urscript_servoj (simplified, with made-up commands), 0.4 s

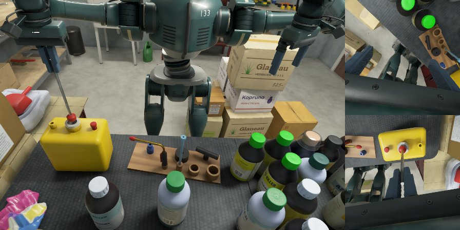R joints 114 73 -89 103 -77 113 -154, 390 -391 434, -1 -1 -100, 11 -99 1, 7. L joints 121 73 -90 122 -66 110 -95, 327 307 439, 1 0 -100, 52 -85 0, 110. Torso joints 444. Base. Camera 908 -79 731, -75 5 -66, 1 100 6
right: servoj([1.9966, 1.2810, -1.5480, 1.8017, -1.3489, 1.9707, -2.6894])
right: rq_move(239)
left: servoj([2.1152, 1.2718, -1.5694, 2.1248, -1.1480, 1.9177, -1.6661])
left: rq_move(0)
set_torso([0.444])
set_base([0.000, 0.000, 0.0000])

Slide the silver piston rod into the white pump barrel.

right: servoj([1.9676, 1.3053, -1.5569, 1.8264, -1.3681, 1.9384, -2.6971])
right: rq_move(254)
set_base([0.000, 0.000, -0.0001])
